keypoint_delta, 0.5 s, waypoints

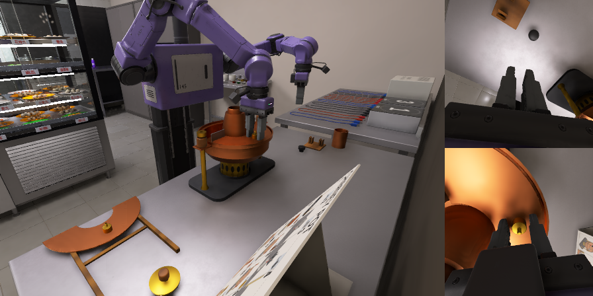R 102 270 697, 0 100 0, 72 0 -69, 32. L 334 233 997, 1 100 0, -38 0 -93, 14. Base. Camera 455, -1 41 91, 100 2 0

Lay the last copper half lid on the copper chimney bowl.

R499434500500500499500500500 L500500500 B500500500
